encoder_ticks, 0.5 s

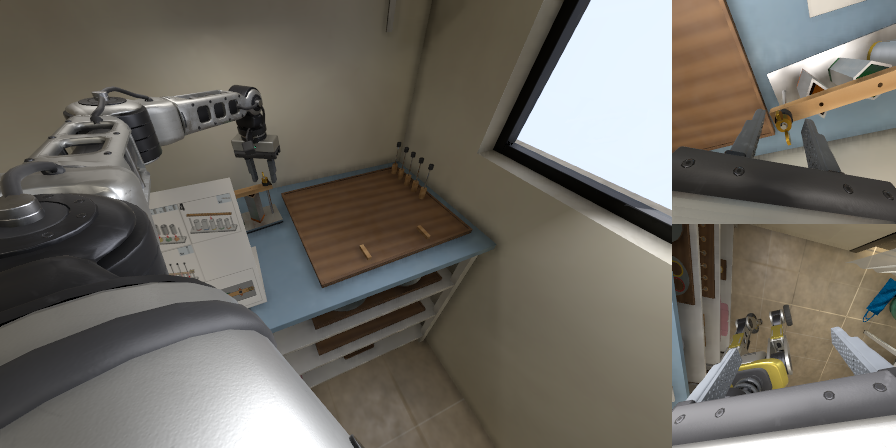R joints -4 131 43 131 -37 86 -124, 249 -205 406, 0 0 -100, 0 -100 0, 110. L joints 78 77 -85 58 -88 82 -162, 399 622 155, 1 0 -100, -60 80 0, 46. Torso joints 463. Base. Head 43 44. Camera 100 56 541, 53 49 -69, 68 -73 0
2003,3540,2534,3533,1628,3022,640,110,2931,2924,1080,2705,1042,2983,200,46,463,0,0,2048,2537,2543

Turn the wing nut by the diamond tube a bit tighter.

2003,3540,2534,3533,1628,3022,640,110,2926,2925,1088,2707,1038,2983,431,52,463,0,0,2048,2537,2543
